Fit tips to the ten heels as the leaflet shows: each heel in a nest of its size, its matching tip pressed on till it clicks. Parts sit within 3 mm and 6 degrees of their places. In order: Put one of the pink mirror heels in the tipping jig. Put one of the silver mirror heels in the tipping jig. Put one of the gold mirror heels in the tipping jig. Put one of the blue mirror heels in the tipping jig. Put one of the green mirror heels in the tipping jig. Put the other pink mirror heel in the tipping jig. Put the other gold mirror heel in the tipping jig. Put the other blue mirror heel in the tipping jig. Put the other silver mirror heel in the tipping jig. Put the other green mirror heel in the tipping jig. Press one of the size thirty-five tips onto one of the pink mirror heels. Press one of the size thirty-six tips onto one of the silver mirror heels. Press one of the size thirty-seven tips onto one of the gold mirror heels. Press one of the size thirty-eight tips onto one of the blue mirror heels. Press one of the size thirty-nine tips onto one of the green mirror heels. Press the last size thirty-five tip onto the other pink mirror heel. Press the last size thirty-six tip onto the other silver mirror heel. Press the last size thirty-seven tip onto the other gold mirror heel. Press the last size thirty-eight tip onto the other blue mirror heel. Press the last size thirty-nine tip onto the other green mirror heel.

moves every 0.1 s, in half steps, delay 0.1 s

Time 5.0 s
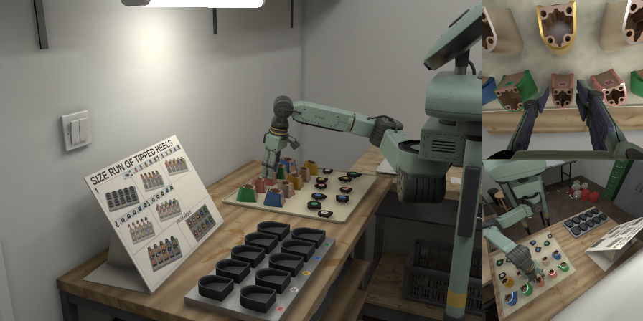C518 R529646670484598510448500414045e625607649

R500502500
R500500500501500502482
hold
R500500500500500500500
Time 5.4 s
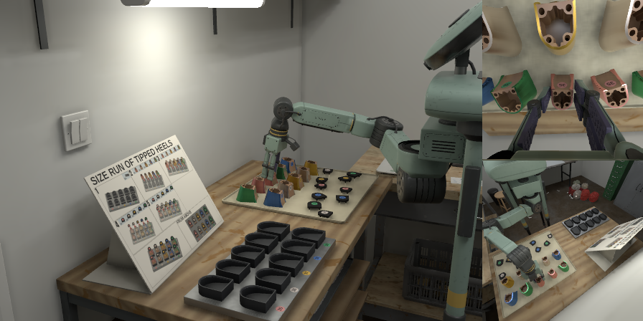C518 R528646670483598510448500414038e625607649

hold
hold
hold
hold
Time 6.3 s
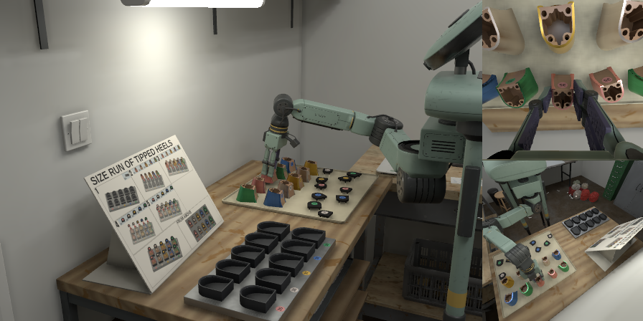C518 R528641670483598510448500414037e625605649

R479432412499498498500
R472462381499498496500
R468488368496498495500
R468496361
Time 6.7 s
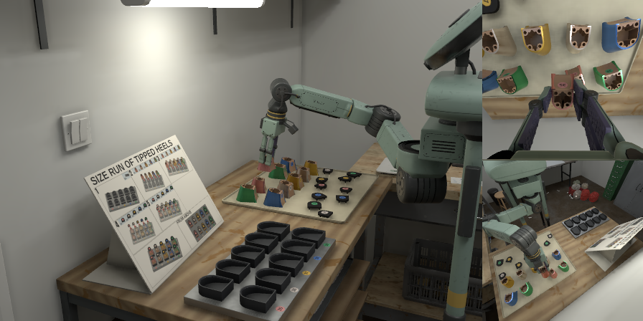C518 R525628654484598510449501414037e620596647

R469500365497498497500
R469502365496498495500
R468502361
R467502364497500497500
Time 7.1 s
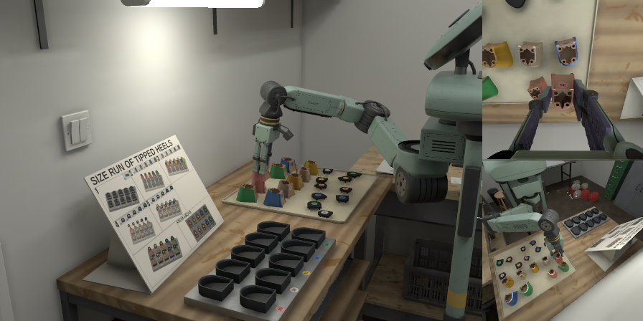C518 R518627625487599508450501413037e609592644

R467500364495498497500
R469500363494498495500
R469500363496498495500
R469500363497498497500
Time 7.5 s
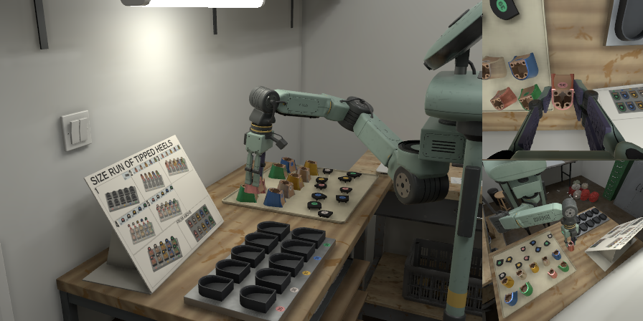C518 R511627597490599506451500413037e593587638

R467500364497498497500
R468500361497498497500
R467500364497498497500
R469498365
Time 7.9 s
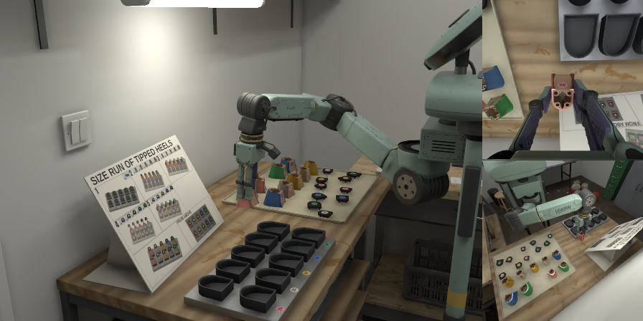C518 R505627569493600505452501412037e574583626

R469498363495498497500
R469500363e414520410
R467502366497498497500
R467502364497498497500
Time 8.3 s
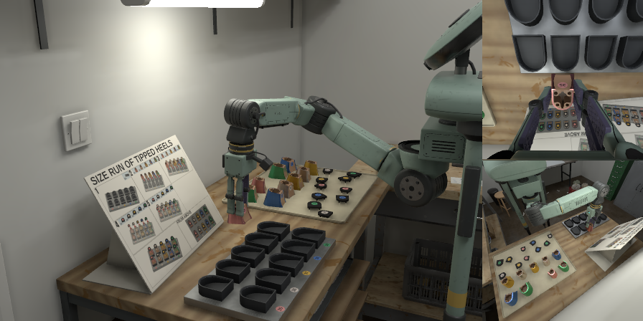C518 R498627541496600503453501412037e557583608

R467498366497498497500
R468498368
R467500366498498499500
R469502370
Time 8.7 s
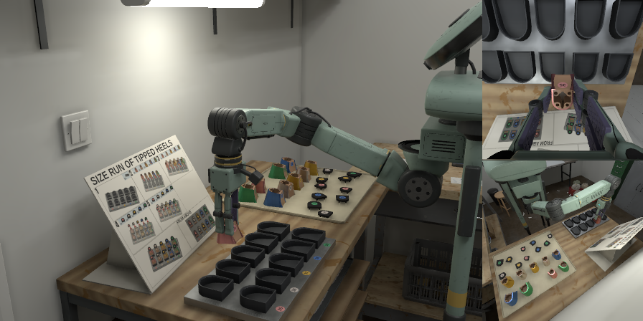C518 R492627513499600501454501411037e544585584

R472506381498498501500
R476510401498500501500
R480518431
R486522458
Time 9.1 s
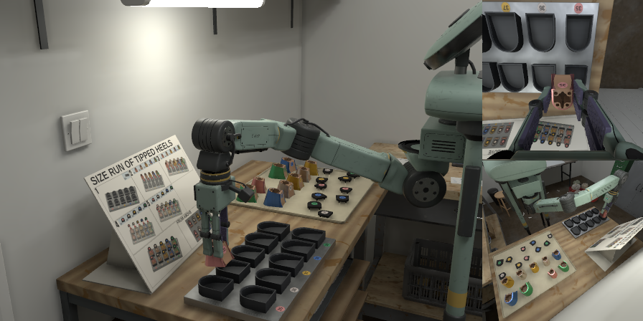C518 R486628488501600501454501411037e539588558

R491516484
hold
hold
hold
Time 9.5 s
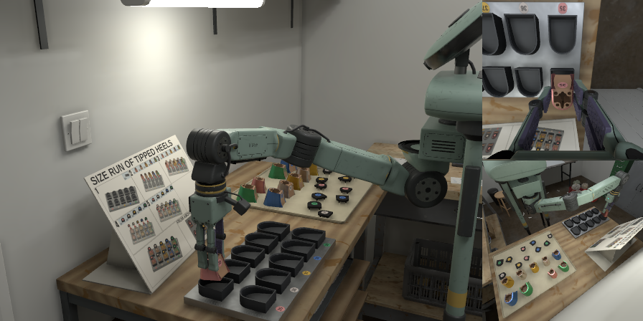C518 R485631482500600500454500411037e539590552

hold
R501510502
R501520502
R501530502
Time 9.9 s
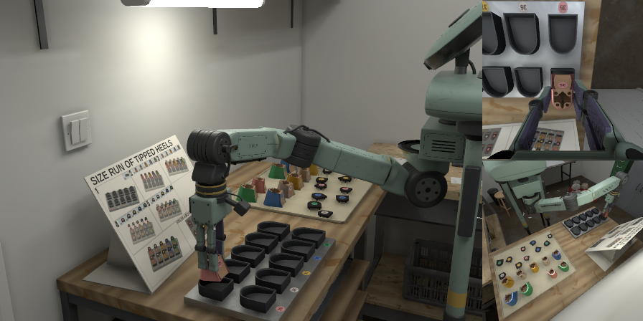C518 R485633482500600500454500411037e538590552

R500532500
R500528500
R498520501
R500512500
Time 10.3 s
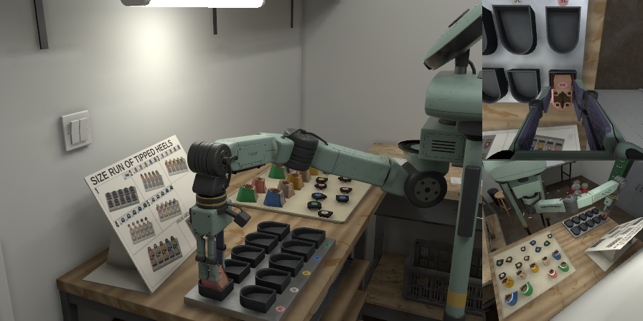C518 R485639482500600500454500411037e537593554

R500506500500500500517
hold
hold
hold
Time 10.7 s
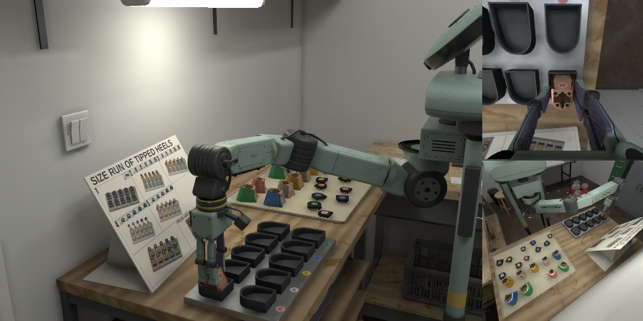C518 R485640482500600500454500411045e537594554

hold
hold
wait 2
R500476500
R502454508
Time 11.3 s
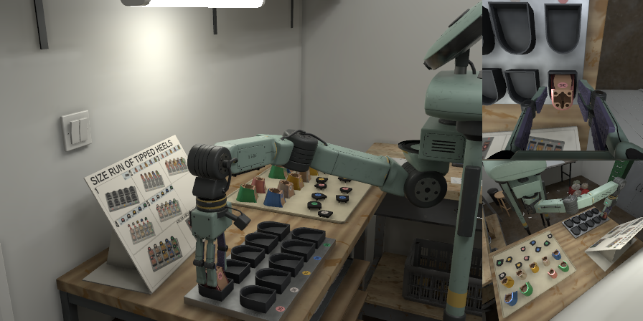C518 R485640482500600500454500411055e537594554

R515446537500506500500
R527456573498516501503
R536472604498536499500
R541488613497554497500
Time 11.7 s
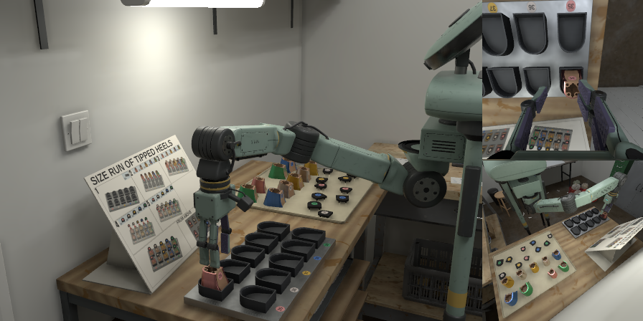C518 R487631490500600500450500414055e539588562

R543500613498568494500
R543502613496574495500
R542500609496574495500e545492612
R540500609496574495500e548504609
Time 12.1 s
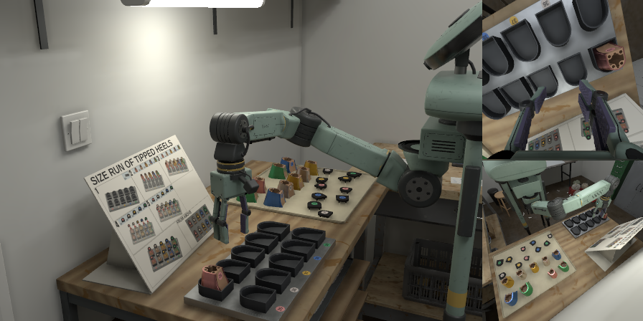C518 R496629513500600497418499443058e545584588

R540500611497576497500e558504606
R539500607495574497500e568498599
R541500607495574497500e568514597
R540500611495576497500e575518593
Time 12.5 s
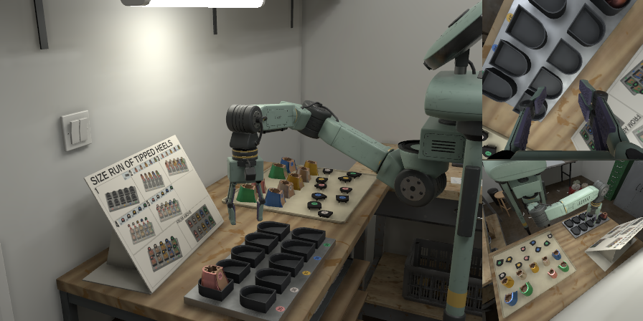C518 R504629535499600494400499492057e557584610

R540502611496574499500e585508584
R540500609498574499500
R540500611498576501500
R539500607496574501500e594508560
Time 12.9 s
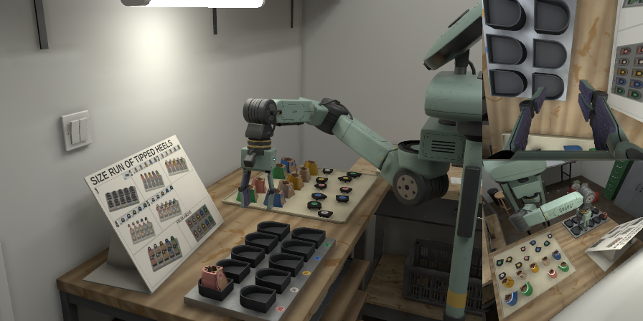C518 R512629558495600492410500544058e575586628

R540502609496574501500e592526559
R538500610497574503500e595520548
R538500610499572502500
R540500611501574502500
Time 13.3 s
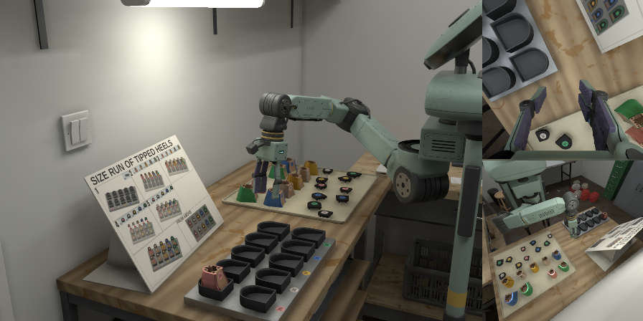C518 R520629580489599493445500583058e595589640

R540500609501574502500
R537500608499572502500
R538500610501572504500
R539500607501572504500
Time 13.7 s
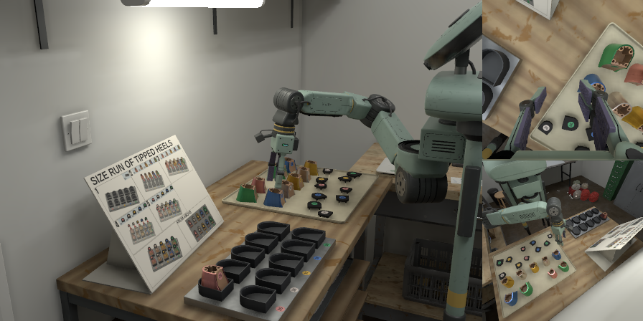C518 R529629603485599499495501600058e617587644

R540502611503570503500
R540508609503562503500e563514501
R537520600502546501500e545544512
R529530579500528500500
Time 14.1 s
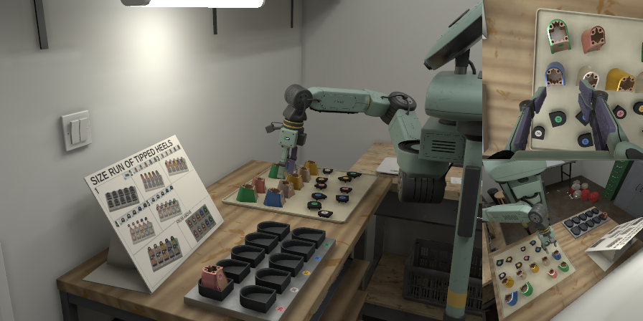C518 R537630626483598508543500590058e633587643

R519536553500514500500
R510534526
R503522510
hold
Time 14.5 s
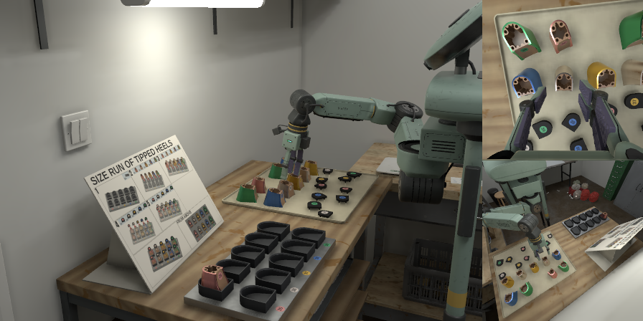C518 R542636637484598509555501583058e639594645

R499500498
R499500498
R500502500
R498514501
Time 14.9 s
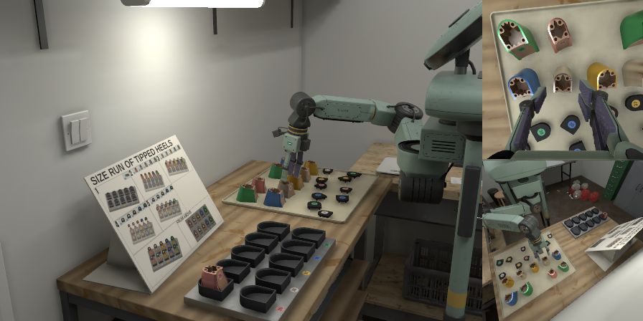C518 R542637638484598510555500584058e639594645

R496526501
R495534504
R495534504500500500489
R496528501
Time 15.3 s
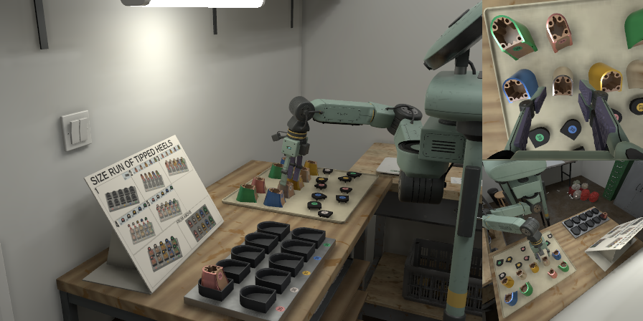C518 R541642638484598510555500584058e639596646

R498518501
R498508501
hold
R500500500
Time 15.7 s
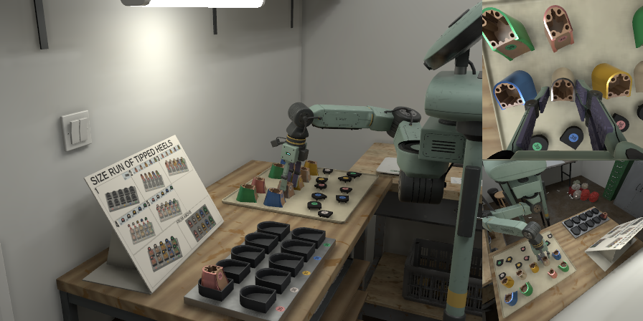C518 R540646639484598510555500584047e638598646

R500500500500500500482
hold
R500500500
hold
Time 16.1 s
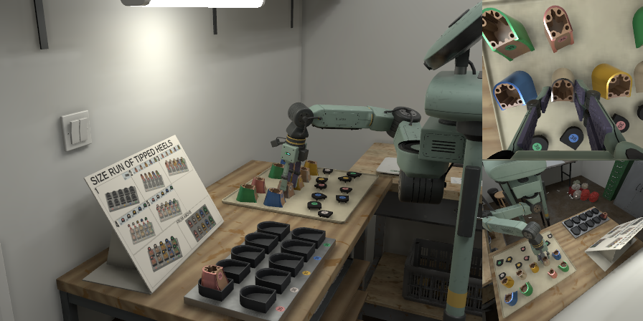C518 R540646639484598510555500584041e638598646

hold
hold
hold
hold
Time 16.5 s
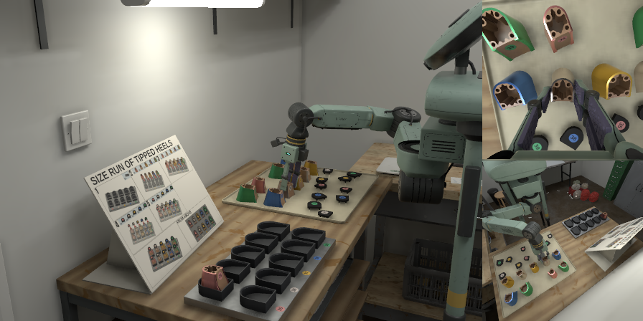C518 R540646639484598510555500584040e638598646

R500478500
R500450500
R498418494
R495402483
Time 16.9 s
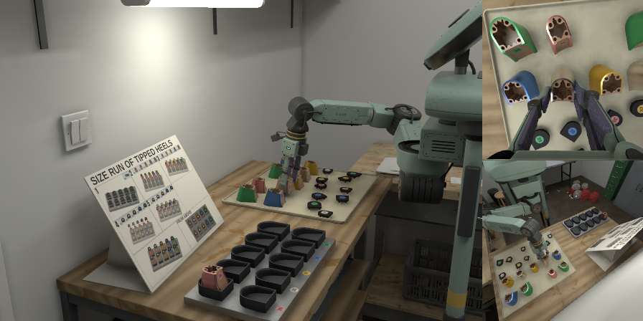C518 R540639639484598510555500584040e638596646

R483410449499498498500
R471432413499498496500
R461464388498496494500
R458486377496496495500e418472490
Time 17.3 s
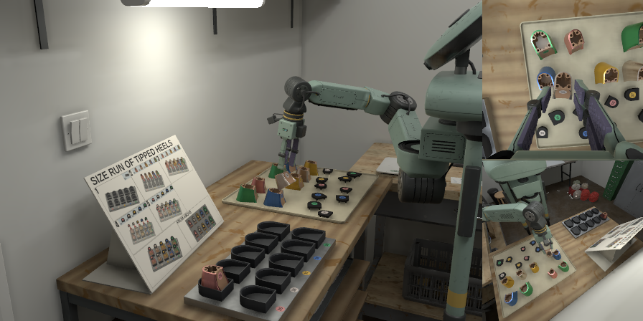C518 R536623626486598510554500584041e632585643

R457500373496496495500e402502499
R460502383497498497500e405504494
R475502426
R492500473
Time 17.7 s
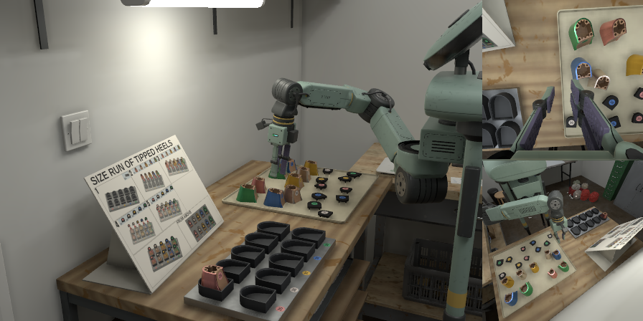C518 R528622601489599508552499585028e613582641

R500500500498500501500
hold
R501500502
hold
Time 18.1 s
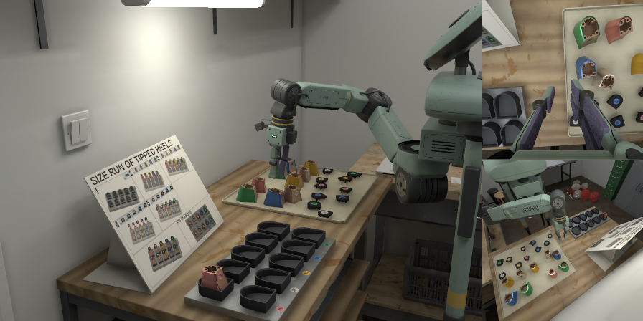C518 R527622600489599507552500585029e610582640

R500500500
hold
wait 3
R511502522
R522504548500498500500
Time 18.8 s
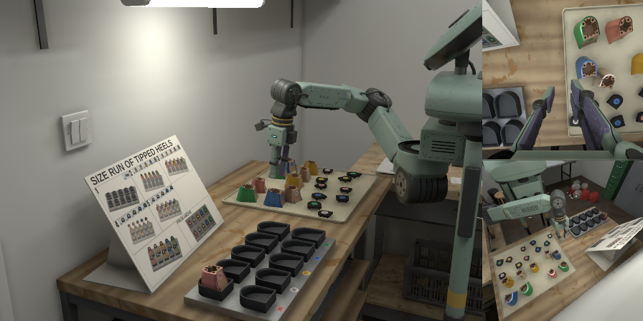C518 R527622600489599507552500585029e610582640

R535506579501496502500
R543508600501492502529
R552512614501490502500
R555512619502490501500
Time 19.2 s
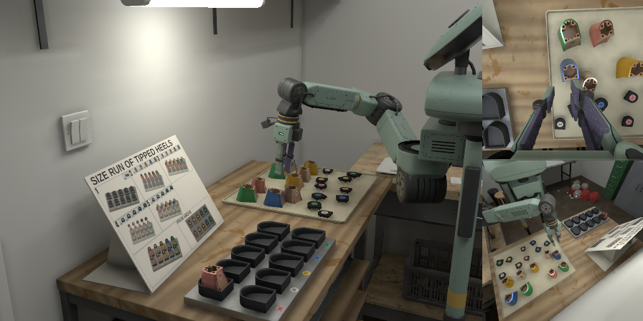C518 R534623615487599507549500587029e622587644

R556510621502490501500
R554510622502488501500e579518494
R554512624502488501500e574512489
R557512625502490501500
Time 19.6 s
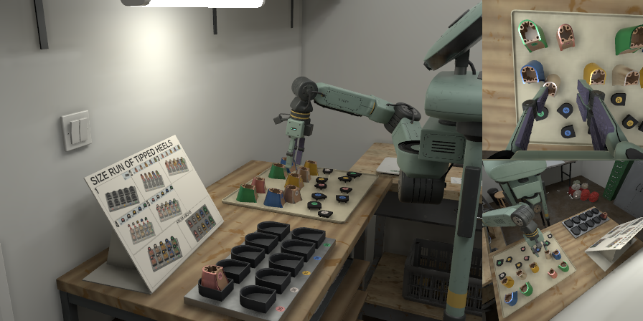C518 R545626640485599506542500591056e639595645

R556512623501490504500
R555518619503490503500
R548528603502492501500
R536536581502494499500
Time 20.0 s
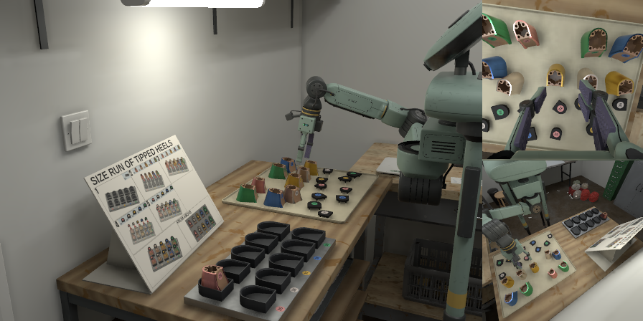C518 R557629665483598506535501594058e650601644

R521540552
R510538526
R503524510
hold
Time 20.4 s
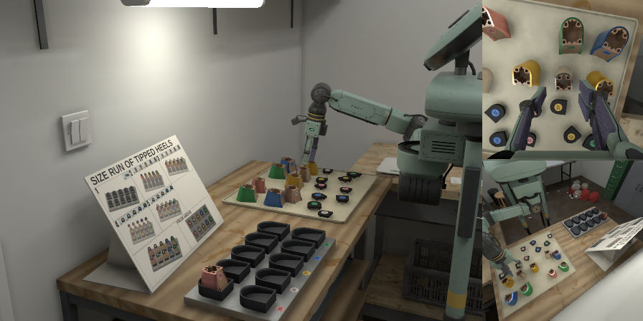C518 R563636677483598505533501595058e653606644

hold
R499500498
R499504498
R498514501
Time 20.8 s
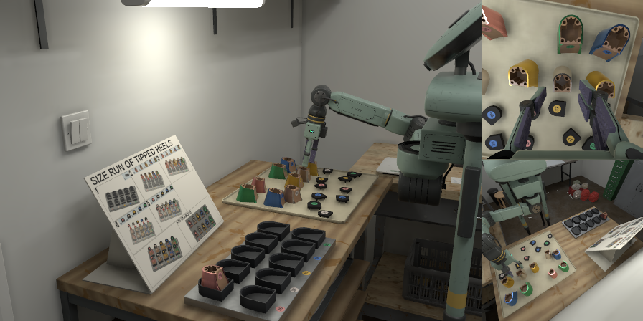C518 R563637678483598506533500595058e653606644

R496526501
R494534502
R494534502500500500489
R496528501
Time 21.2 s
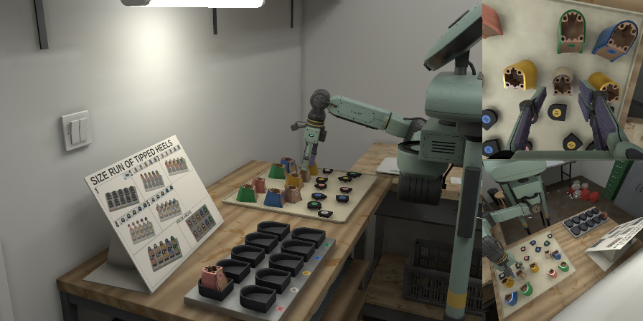C518 R562642678483598506533500595058e654609644

R496518501
R498508501
hold
hold
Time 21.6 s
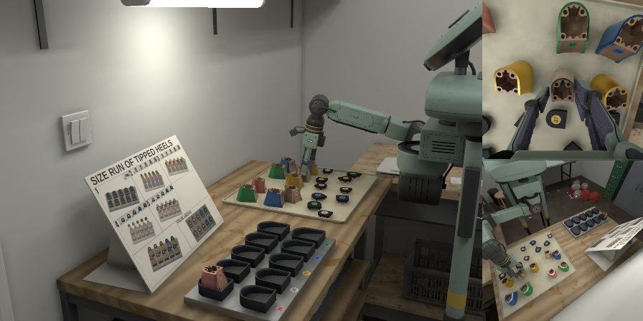C518 R561646678483598506533500594047e653611645

R500500500501500502482
hold
R500500500500500500500
hold
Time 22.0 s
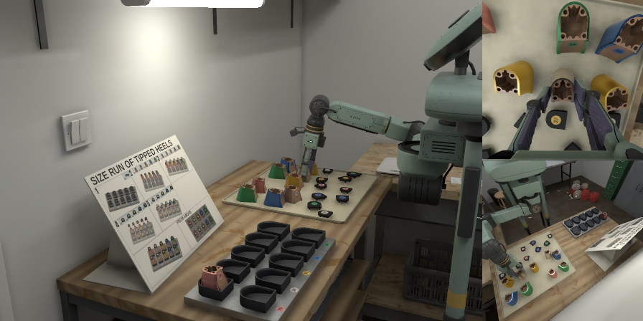C518 R561646678482598506533500595041e654611644

hold
hold
hold
hold
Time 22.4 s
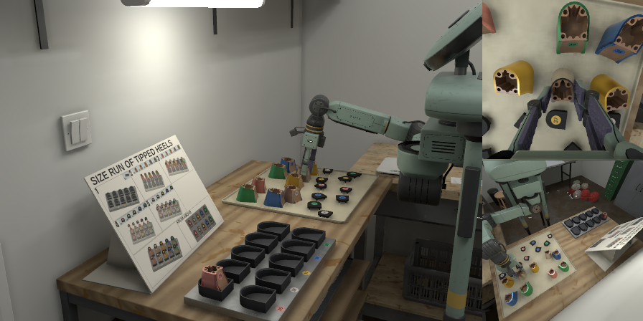C518 R561646678482598506533500595040e654611645

R500476500
R499448498
R498414492
R495400483
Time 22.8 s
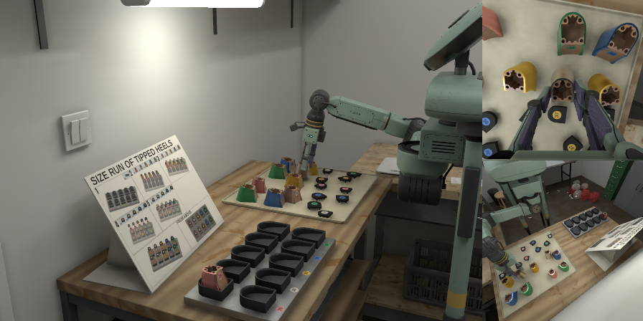C518 R561640678482598506533500594040e653608644

R481408447499500498500e483420486
R466434412499502496500e483424484
R457464386499502496500e478444490
R454488378497502497500
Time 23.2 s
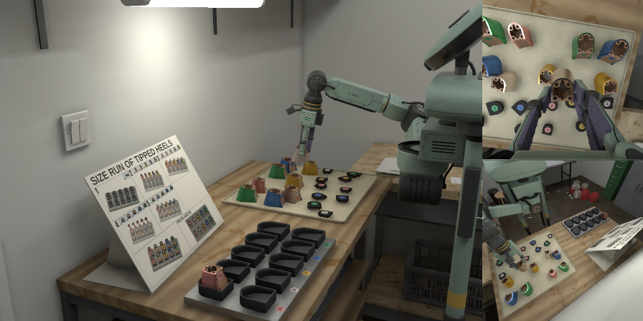C518 R556623665484598507534499594040e650594642

R451500375497504497500
R451500373497504497500e450488508
R451500373497502497500
R453502372497502497500
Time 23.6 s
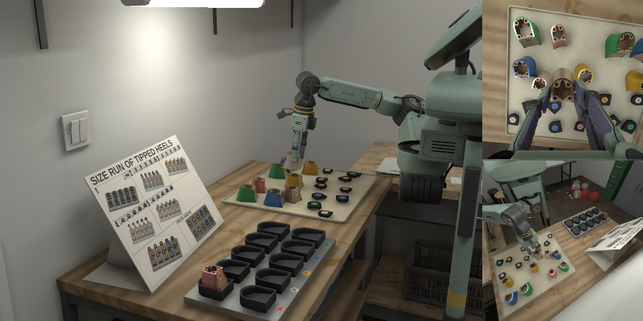C518 R547622639487599506536499593040e642588642

R453500374497504497500
R453500372497504497500e420476496
R451500373497502497500e404492501
R452502377497502497500e394504499
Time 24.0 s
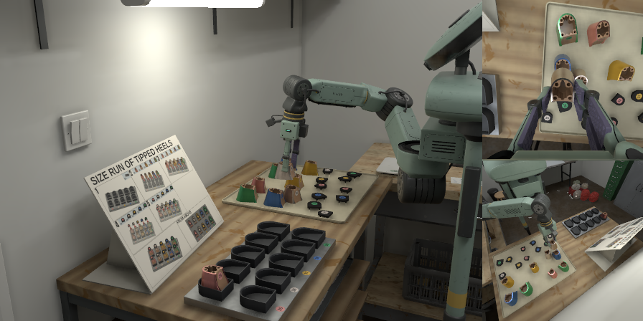C518 R537622613490599505538499592040e628582641

R454500376497502497500e392494487
R453500372497504497500e380502481
R452500377497504497500e385496469
R452502377e382502459
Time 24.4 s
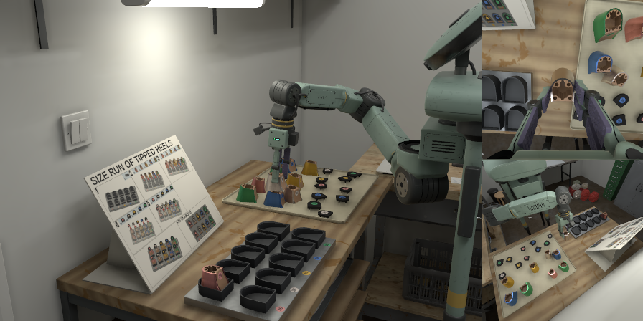C518 R527622587493600504540499592040e604581639

R454500376498502499500e381504449
R453500374497502497500e390496438
R451500373497504497500e392496427
R451500375498504499500e394510422
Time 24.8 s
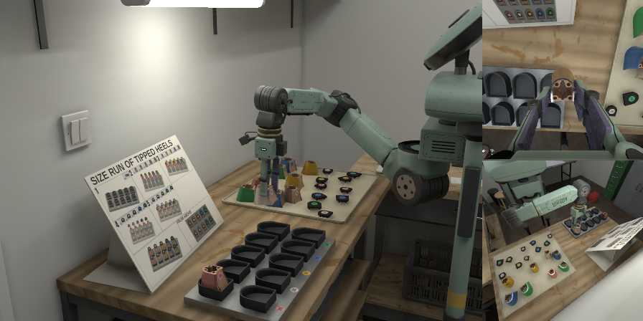C518 R517622561496600503542499591040e580581628

R451500373498502499500e400510412
R453502374497502497500e416498404
R454498378498504499500e429494400
R451498375498504499500
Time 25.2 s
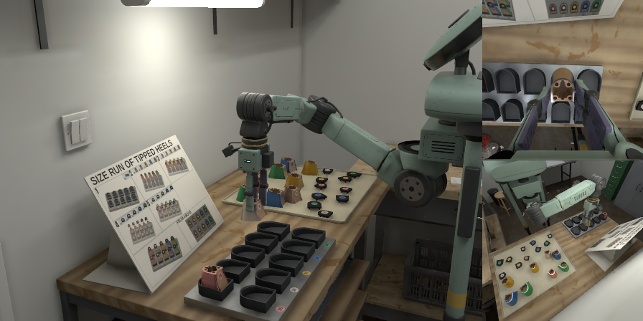C518 R507622534499600502544499590040e559581610

R452504378498502499500
R453510382
R460522399496502501500
R467534420
